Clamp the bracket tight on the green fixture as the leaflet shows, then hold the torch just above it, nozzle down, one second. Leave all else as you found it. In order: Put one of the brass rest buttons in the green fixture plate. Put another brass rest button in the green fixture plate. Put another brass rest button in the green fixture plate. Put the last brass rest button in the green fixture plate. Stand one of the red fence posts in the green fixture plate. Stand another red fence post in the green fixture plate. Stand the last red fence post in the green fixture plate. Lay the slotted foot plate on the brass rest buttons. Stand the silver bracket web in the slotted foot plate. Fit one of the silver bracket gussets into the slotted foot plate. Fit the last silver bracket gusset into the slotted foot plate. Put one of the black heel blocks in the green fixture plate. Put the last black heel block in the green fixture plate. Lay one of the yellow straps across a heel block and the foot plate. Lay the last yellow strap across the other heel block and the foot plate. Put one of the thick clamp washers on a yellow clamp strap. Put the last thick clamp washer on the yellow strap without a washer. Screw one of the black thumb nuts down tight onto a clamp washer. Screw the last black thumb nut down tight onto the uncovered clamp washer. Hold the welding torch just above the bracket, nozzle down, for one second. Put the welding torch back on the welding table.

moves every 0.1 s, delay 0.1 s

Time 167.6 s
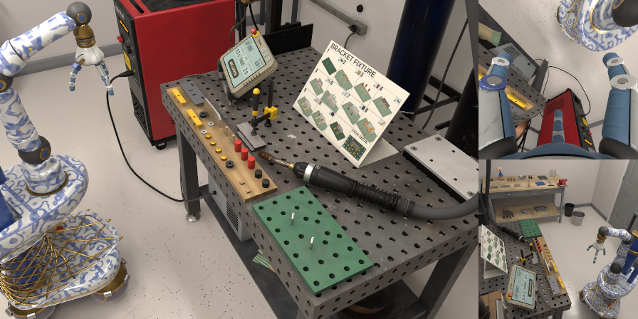C542 R371706574501600500423500564142t500418647i571541647m429541647e307680540

hold
R500499500
R500496500e500496500
R500491500e500491500
R500487500e500486500
R500483500e500483500
R500479500e500480500
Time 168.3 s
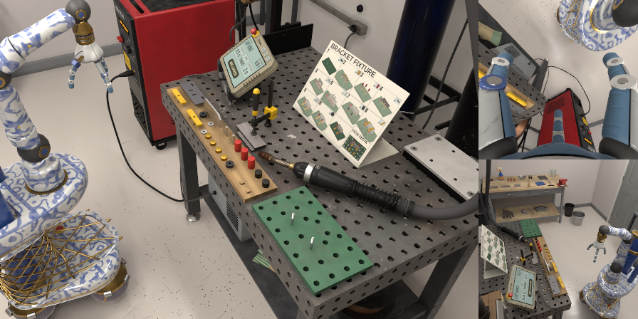C542 R371702574501600500423500564142t500418647i571541647m429541647e307677540

R500475500e501478501
R500474500e501478502
R500475500e501478502
R500478500e500478501
R500479500e500478500
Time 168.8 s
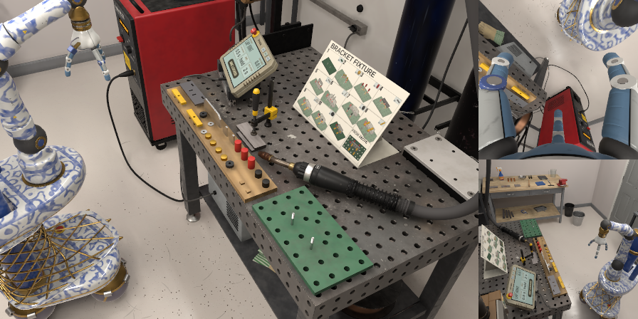C542 R371690574501600500423500564142t500418647i571541647m429541647e307666541

R500479500e500478500
R500478500e501478500
R500477500e501478500
R500478500e500478500
R500478500e500478500
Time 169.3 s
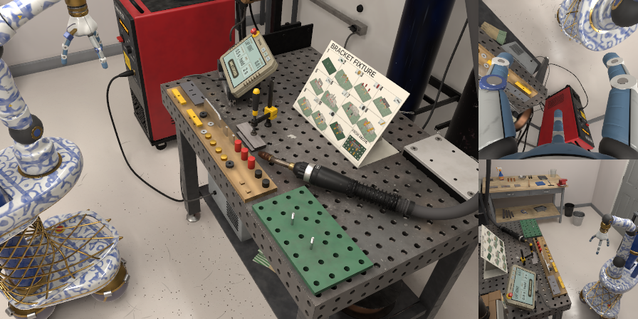C542 R371678574500600500423500564142t500418647i571541647m429541647e307654541

R500479500e500478500
R500477500e500478500
R500478500e500478500
R500479500e500478500
R500479500e500478500
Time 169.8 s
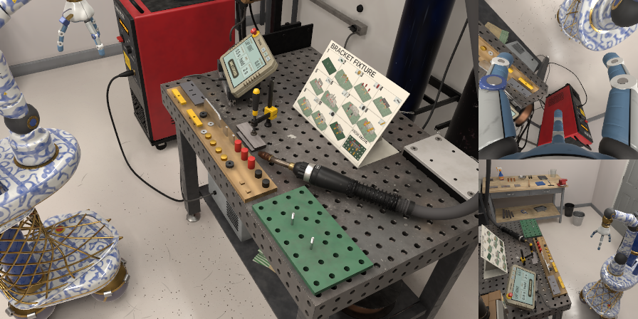C542 R371666574501600500423500564142t500418647i571541647m429541647e307641541

R500479500e500478500
R500478500e500478500
R500478500e501478500
R500477500e501478500
R500478500e500478500
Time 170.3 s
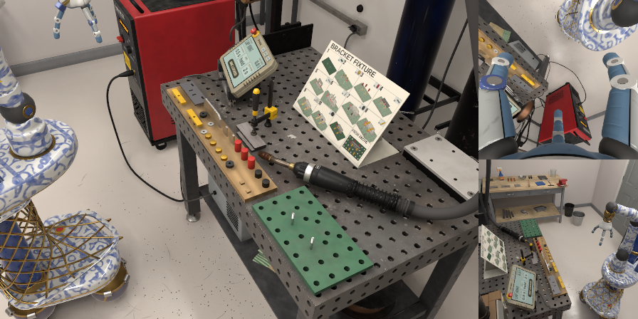C542 R370656574501600500423500564142t500418647i571541647m429541647e307631541

R500479500e500478500
R500479500e500478500
R501478500e500478500
R500478500e500478500
R500477500e500478500
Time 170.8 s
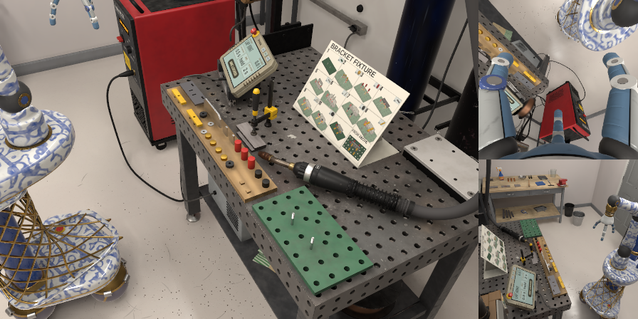C542 R371644574501600500423500564142t500418647i571541647m429541647e307620541

R500478500e500478500
R500480500e500478499
R500484500e499479497
R500487500e498483497
R500492500e499490499
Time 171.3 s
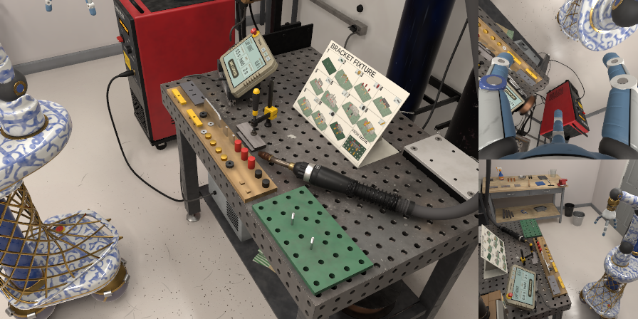C542 R371633574500600500423500564142t500418647i571541647m429541647e307607540

Re500496500
hold
hold
B501498499
B502494498
B505487495
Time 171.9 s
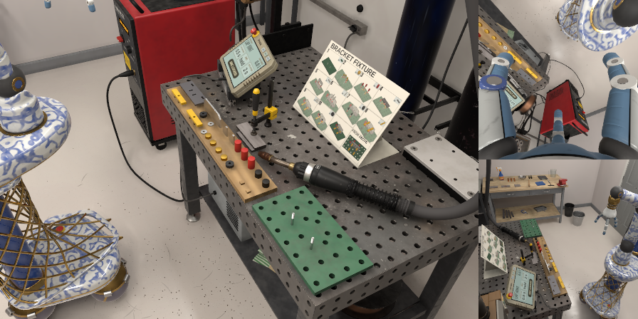C542 R371632574501600500423500564142t500418647i571541647m429541647e308606540

B507479492
B510472489
B512465487
B515458484
B517452481
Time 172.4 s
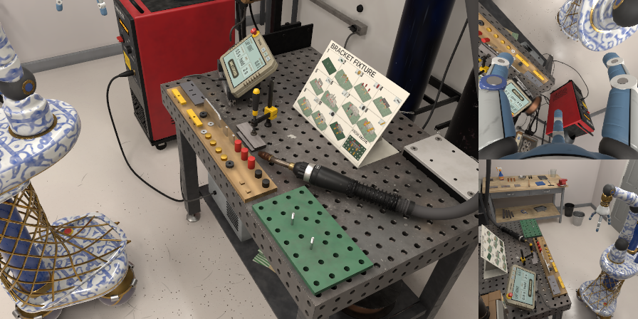C542 R385632566501600500426501567142t500418647i571541647m429541647e323606533

B518446479
B519442478
B521438477
B523434475
B523432474
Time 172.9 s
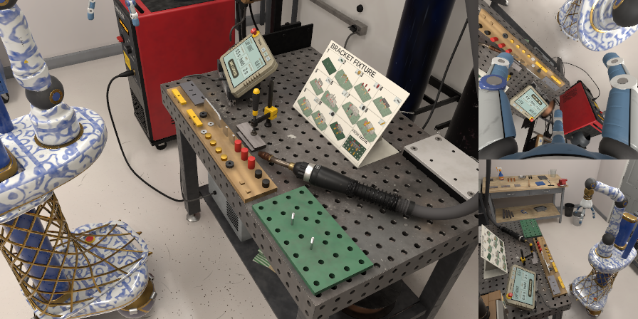C542 R412632549501600500431500572142t500418647i571541647m429541647e346606522

B524429473
B524428473
B524429473
B523429473
B523431473
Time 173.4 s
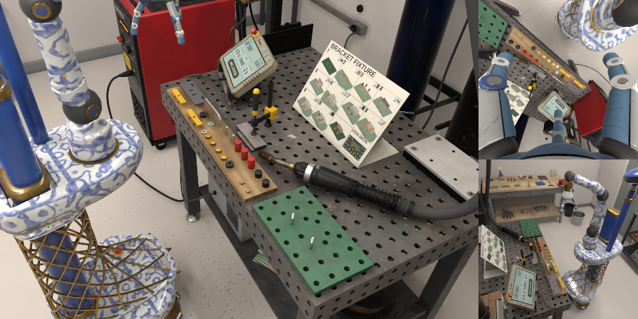C542 R448632523500600500438500578142t500418647i571541647m429541647e379606503

B523433474
B522435475
B520439477
B519443479
B518449481
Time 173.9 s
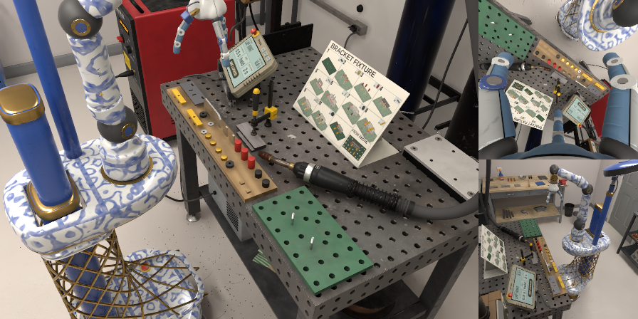C542 R479632495500600500445500584142t500418647i571541647m429541647e408606481

B516455483
B513462485
R498499501 B511467487
B509474490
B507482493
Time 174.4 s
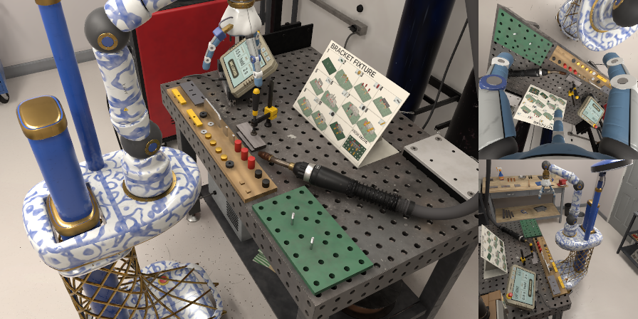C542 R498632475500600500450500587142t500418647i571541647m429541647e426606466

B504490496
hold
hold
hold
hold
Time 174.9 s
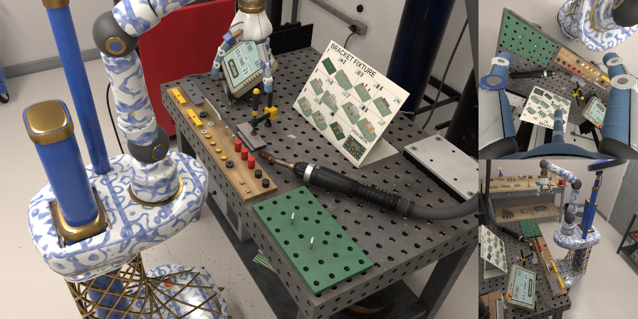C542 R502632471501600500452500588142t500418647i571541647m429541647e431606462

R498509505500499500500t500502500i499499500m501499500
R496518511500497500500t500507500i494497500m506497500
R494526515500495500500t500512500i490494500m510494500
R494530517500495500500t500511500i490495500m510495500
R494533518500495500500t500509500i491495500m509495500
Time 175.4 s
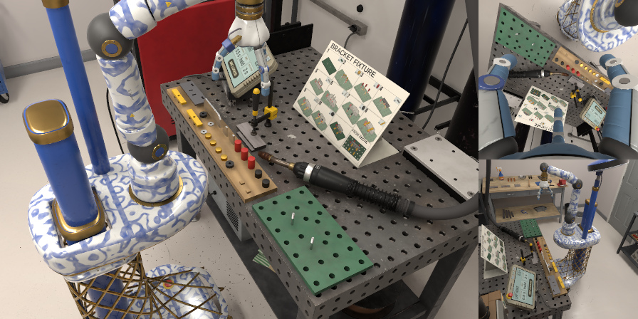C542 R501638474501600500448501586133t500425647i565537647m435537647e428607460

R493533519501495500500t500506500i491495500m509495500
R493532519501495500500t500504500i491494500m509494500
R493532519500494500500t500505500i491495500m509495500
R494533519500494500500t500507500i491495500m509495500
R494532518501495500500t500508500i491495500m509495500
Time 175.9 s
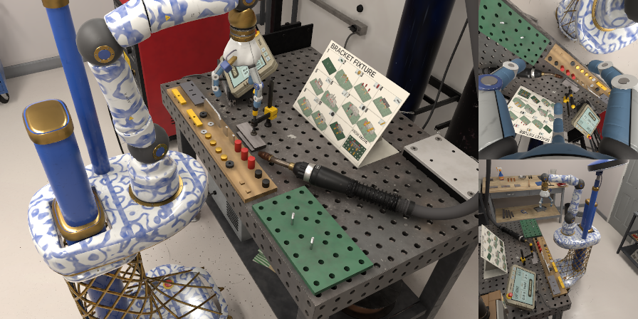C542 R498656484500600499440501580104t500437647i551529647m449529647e423608456

R493532518501495500500t500508500i491494500m509494500
R493532519501495500500t500508500i490494500m510494500
R494533519500495500500t500508500i490494500m510494500
R494533518500494500500t500508500i489494500m511494500
R494532518501494500500t500509500i489494500m511494500
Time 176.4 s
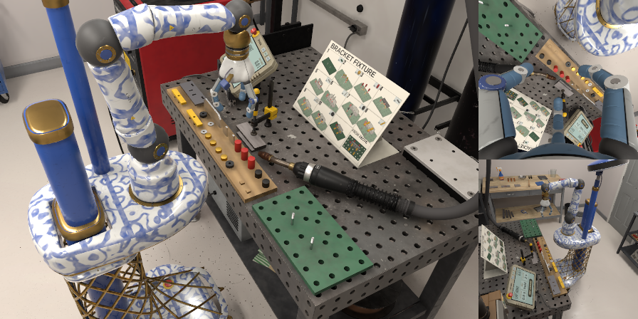C542 R494675495500600499432501573072t500450647i535520647m465520647e424608456

R493533519501495500500t500512500i493496500m507496500
R494533518500495500500t500512499i495497499m505497499
R494532518501495499500t500513499i496498499m504498499
R494532518501495500500t500503499i494496498m506496498
R493532519501495500500t500510497i483490494m517490494
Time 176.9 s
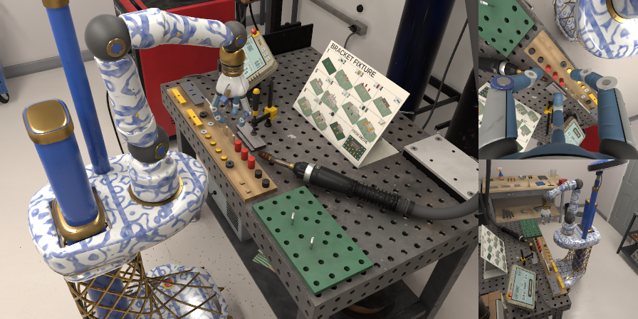C542 R491691504500600499426500567047t500466646i526515646m474515647e427607460

R494533519500494500500t500503500i500500501m500500501
R494533519501494499500t500507499i494497498m506497498
R494532518501495499500t500500502i508505503m492505503
R493532518501495500500t500499501
R494533518500495500500
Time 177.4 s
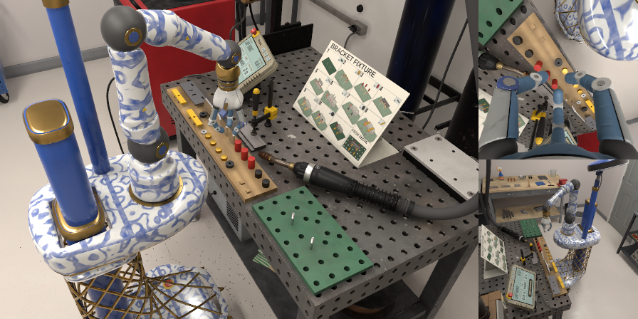C542 R488708514500600500419500559029t500474645i518510645m482511645e435605468

R494533518500494500500
R494532519501494500500
R494532519501495500500
R494533518501495499500
R495533517501495499500
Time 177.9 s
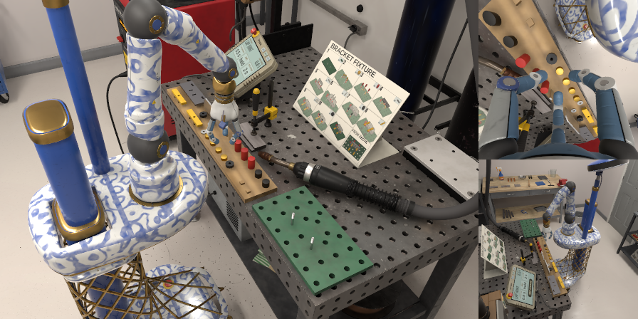C542 R484727525499600499413500550040t500472646i524514647m476514647e446607487

R496531512501496500500
R498528507
R499521502
R500515500
R500510500
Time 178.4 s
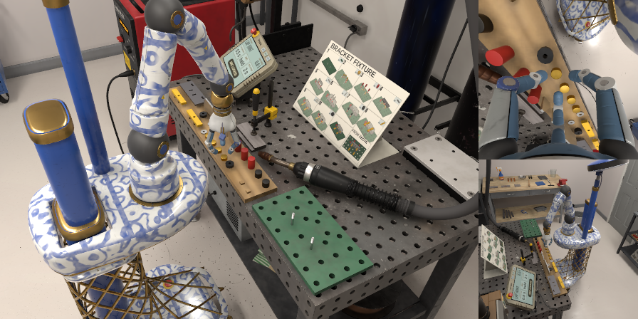C542 R483741529500600500411500546040t500472646i524514647m476514647e453611498

R500506500
hold
hold
R500500500
hold
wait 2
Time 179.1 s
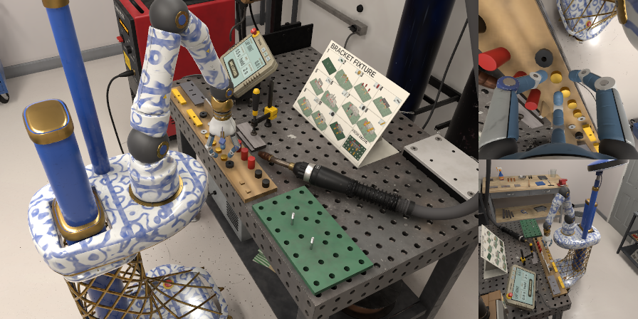C542 R483744529500600500411500546040t500472646i524514647m476514647e454612500

R501505502t500505500i496497500m504497500
R502510503
R502513503500500499500i495497500m505497500
R501512502t500505500i495498500m505498500
R500509501i495498500m505498500
R500506501t500504500i495497500m505497500
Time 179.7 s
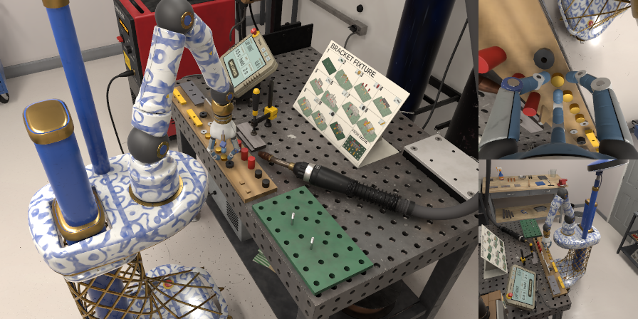C542 R484749531500600500411500546028t500477646i519511647m481511647e457614504

R500503500500500500500t500505500i495497500m505497500
Ri495497500m501499500
Rt500505498i492496496m508495496
Rt500515492i480488487m521488487
Rt500524485i470482476m531482476
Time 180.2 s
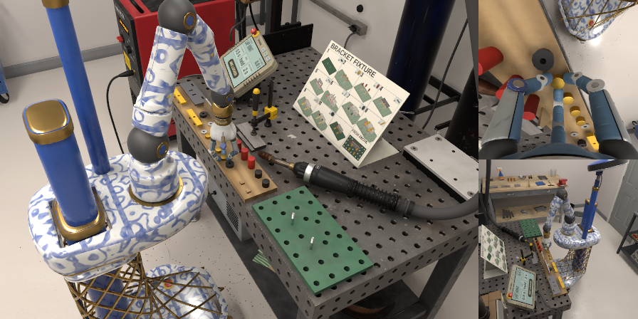C542 R484750531500600500411500546020t500481647i515509648m484509647e458615505

Rt500526484i469482474m533481474
R500498500i470482475
R500489500t500524485
R501478500i471482476
R502466498
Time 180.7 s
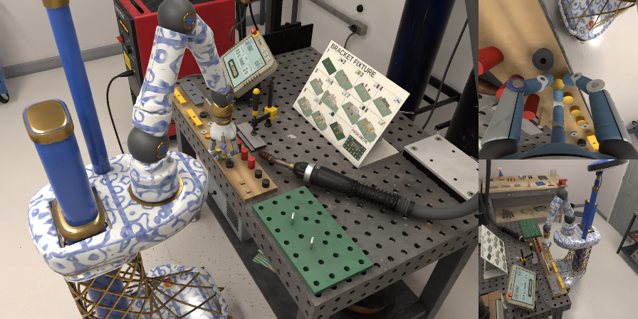C542 R484747531500600500411500546017t500483646i513508646m485509646e455613502

R506459494500501500500
R519466480500506500500
R533479465500512501500
R543491455499516501500
R547497450499518500500
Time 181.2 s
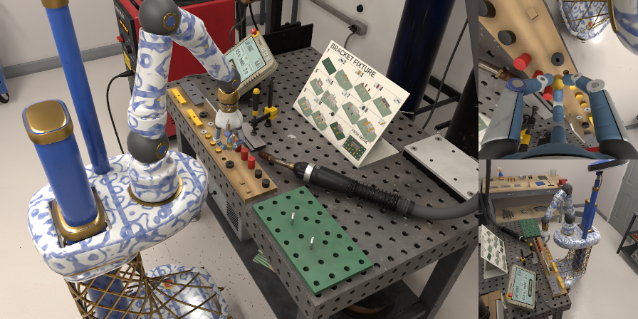C542 R491733523500600501415500553017t500483645i513508646m485509646e450608490

R548500448499517500500e518504500
R549500447500517499500
R548500449499517499500
R548500448499518499500
R548501448499517500500
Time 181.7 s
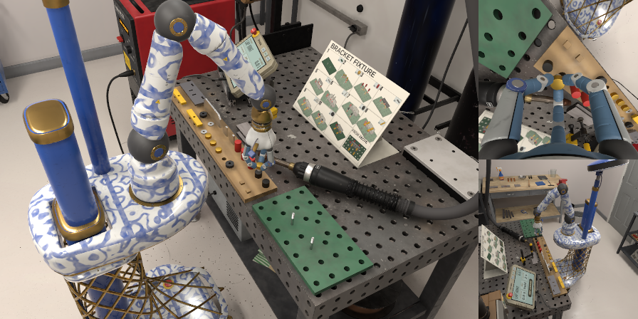C542 R515732497500600501435499576017t500483645i513508646m485509646e460611488

R548501449499517499500
R549501448499517499500
R548500448500517499500e538520494
R548501448500517499500
R547501450499517499500
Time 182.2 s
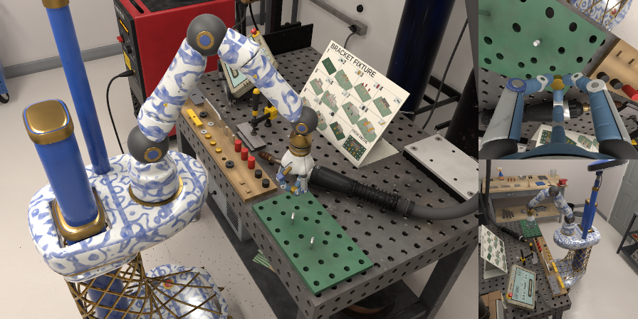C542 R540732471499600501462499592017t500483645i513508646m485509646e479619486

R544505452499517499500
R539510457499515499500
R526519472500509499500
R512526487
R503525497
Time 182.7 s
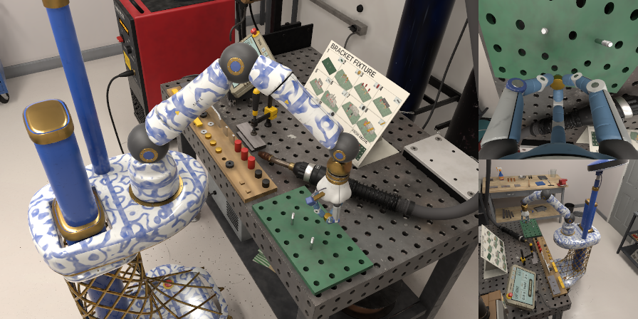C542 R561736449499600500486499599017t500483645i513508646m485509646e498633478

R500518500
R500511500i472481477
R500507500
hold
hold
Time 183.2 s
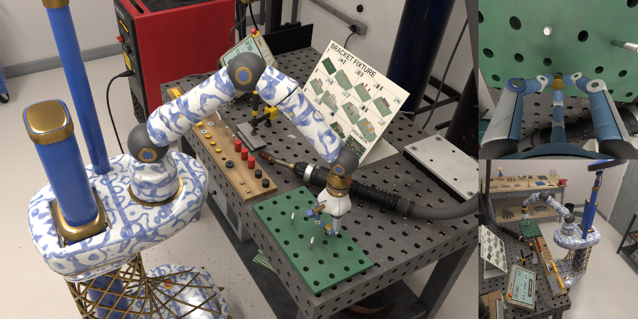C542 R562745448500600500487500599017t500483645i513508646m485509646e501637477

hold
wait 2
R499501501
R499502503
R500504504e502503506
R500505502
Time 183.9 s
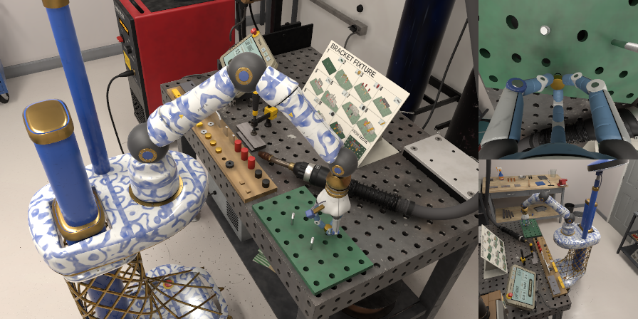C542 R562746449500600500487500599017t500483645i513508646m485509646e501637477

R500505500
R500505499
R500505500
R500507500
R499506500
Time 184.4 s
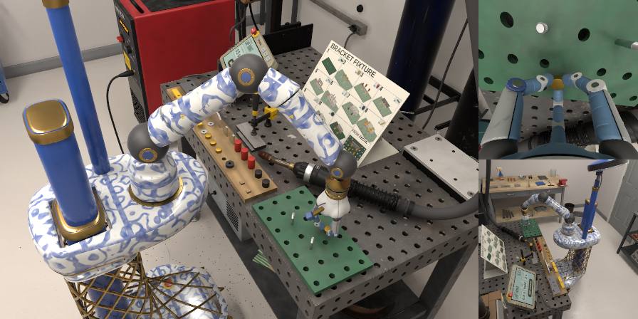C542 R562748449500600500487500599017t500483645i513508646m485508646e502639478

R499505500
R499504500
hold
hold
Rt499515492i482488488m521488487
R500501500t500503499i497498499m504498499
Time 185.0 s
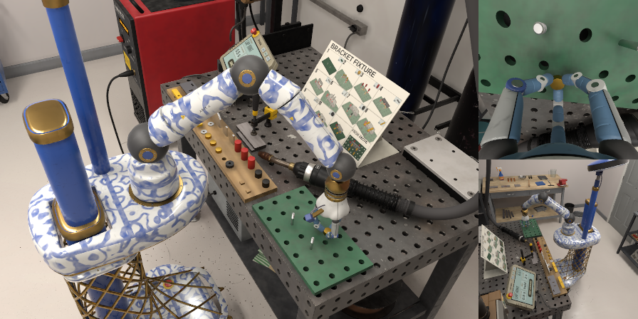C542 R562750449501600500487500599017t500483645i513508646m485508646e503640478

R500500500t500499500i501500500m499500500
R500498500t500499500i501501500m499501500
R500490500t500499500i501501500m499501500
R499480500t500498499i501501499m499501499
R497469503t500492500i508505500m493504500
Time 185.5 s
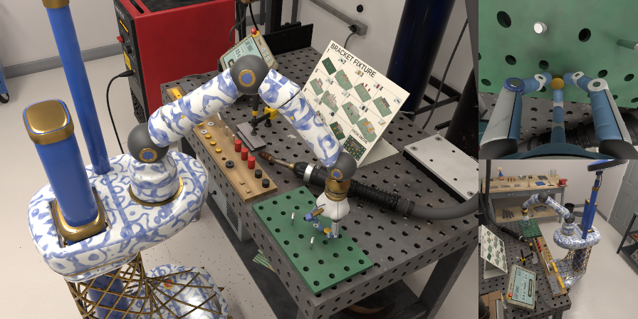C542 R562747449500600500487500599022t500480646i515509646m483510647e501638478

R493465508t500493500
R480472524500498500500t500495501i507504501
R466484539500496500500
R458494547499494501500m499501500e466473523
R457498548500494501500i501500500e467478522
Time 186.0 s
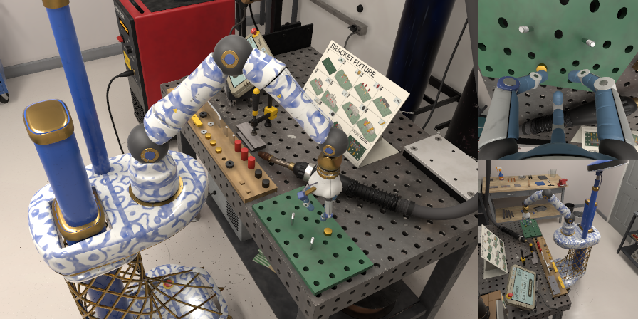C542 R554735458501600500484500599038t500472646i523514647m476513647e491627483

R456500549500494501500
R456500549500494501500
R456500549500494501500
R456499549500495501500
R457499548500495501500
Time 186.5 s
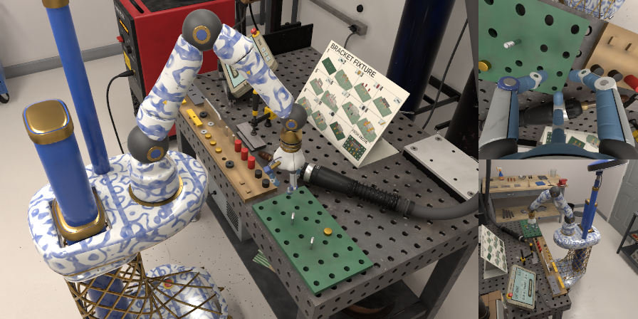C542 R531735483501600500474500596039t500472647i524514647m476514647e472616491

R457500548500494501500
R457500548500494501500
R456500549501494501500
R457500549501495501500
R457500548500495501500
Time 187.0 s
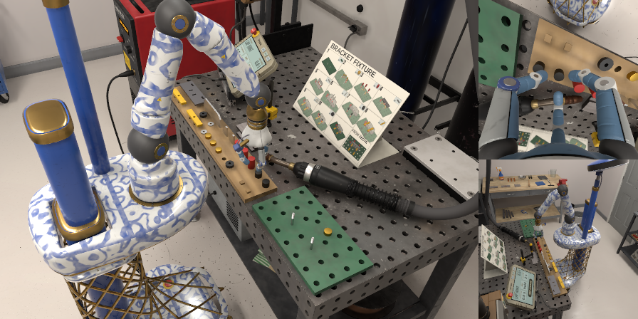C542 R508735508501600500464501593039t500472647i524514647m476514647e457611493

R457499549500494501500
R457500548501494501500e483500511
R460501545501495501500
R464503542501495501500
R476511528
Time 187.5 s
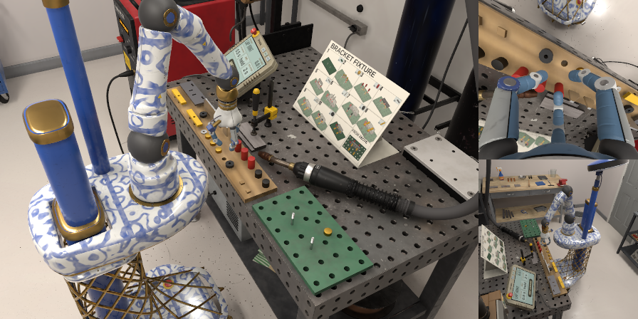C542 R486735532501600499455501589039t500472647i524514647m476514647e447610498

R487518515
R495518506
R499514502
R501509500
R501506500500499500500
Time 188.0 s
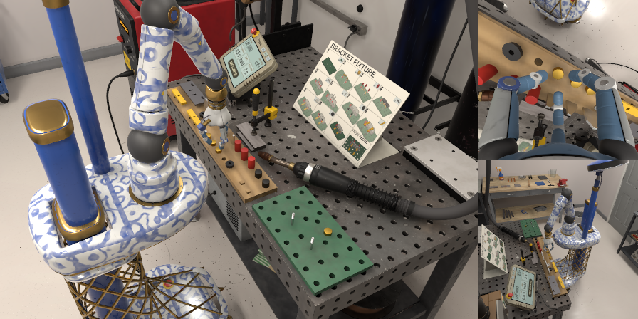C542 R478742541500600500453500588039t500472647i524514647m476514647e448613506

R500503500
hold
hold
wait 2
R500505500500501500500t500505500i496497500m504497500
R500510500
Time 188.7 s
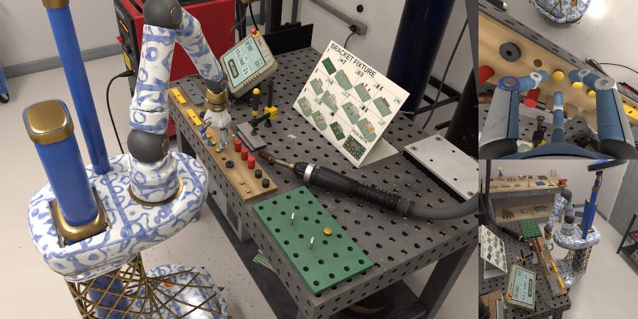C542 R478744541500600500452500588039t500472647i524514647m476514647e448614507

R500512500t500505500i496498500m504497500
R500512500t500505500i495498500m505498500
R499510500t500505500i495498500m505498500
R500507500t500505500i495497500m505498500
Rt500505500i495497500m505497500
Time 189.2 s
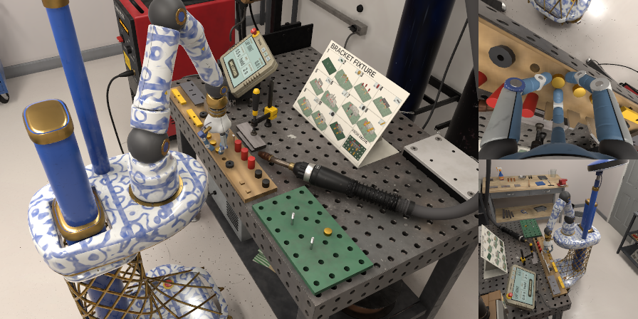C542 R478749541500600500453500588025t500480647i518510647m482510647e451616512

Rt500499500i498499500m500499500
Rt500510495i487492493m513492493
Rt500520489i475485483m525485483
Rt500527483i468481474m533481474
Rt500526484i469482475
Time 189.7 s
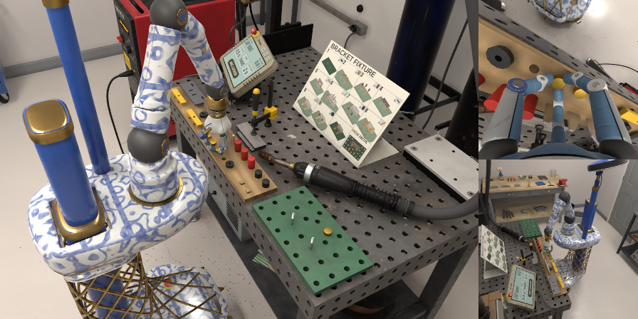C542 R478750541500600500453500588018t500483646i515508646m485509646e451617512

R500498500
R500490500m531481475
R500479500
R501466499
R505459495
